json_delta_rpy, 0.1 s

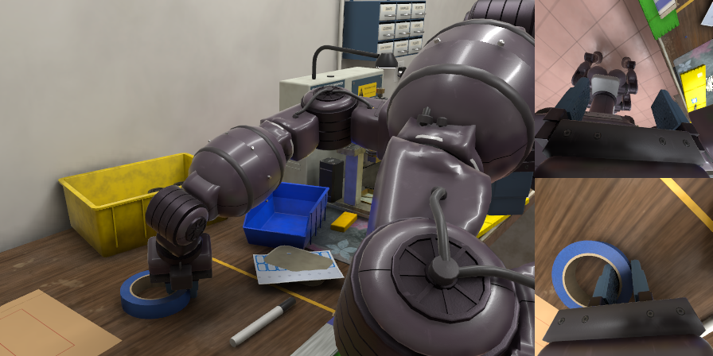R 862 -278 18, 5 -41 -91, -99 -12 -1, 24. L 482 -72 261, 0 0 -100, 0 -100 0, 94. Camera 761 462 468, -5 -94 -34, -100 6 0

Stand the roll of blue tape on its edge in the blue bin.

{"right": {"position": {"x": 0.0, "y": 0.0, "z": 1.5}, "grip": 0.00}, "left": {"position": {"x": 0.1, "y": 0.2, "z": 1.0}}}
